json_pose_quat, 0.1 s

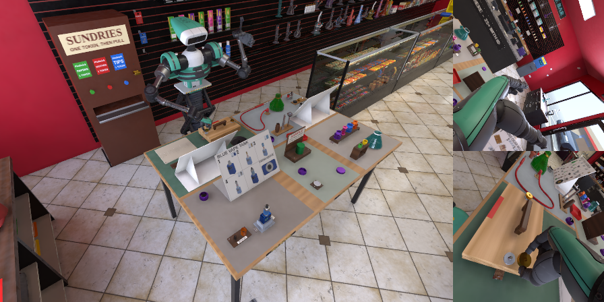R 453 -178 87, 0 0 -100, 18 98 0, 13, tips 15 26 124, 16 66 126, 6 43 65, -10 41 59, -22 41 53. L 449 179 687, 56 -82 14, -83 -53 18, 96, tips 15 12 123, 21 -106 124, 4 -106 125, -13 -107 122, -28 -104 102. Base. Camera 1751 -943 1136, -62 45 -65, 60 80 -2
{"right": {"position": [0.453, -0.178, 0.087], "rotation": [0.002, -0.091, -0.996, 0.001], "gripper": 0.013, "thumb": [0.015, 0.026, 0.124], "index": [0.016, 0.066, 0.126], "middle": [0.006, 0.043, 0.065], "ring": [-0.010, 0.041, 0.059], "little": [-0.022, 0.041, 0.053]}, "left": {"position": [0.449, 0.179, 0.687], "rotation": [0.412, 0.606, -0.253, 0.632], "gripper": 0.096, "thumb": [0.015, 0.012, 0.123], "index": [0.021, -0.106, 0.124], "middle": [0.004, -0.106, 0.125], "ring": [-0.013, -0.107, 0.122], "little": [-0.028, -0.104, 0.102]}, "base": [0.000, 0.000, 0.000]}

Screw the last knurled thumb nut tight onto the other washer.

{"right": {"position": [0.452, -0.178, 0.080], "rotation": [0.002, -0.093, -0.996, 0.000], "gripper": 0.000, "thumb": [0.016, 0.032, 0.123], "index": [0.016, 0.060, 0.124], "middle": [0.006, 0.043, 0.066], "little": [-0.021, 0.041, 0.053]}}
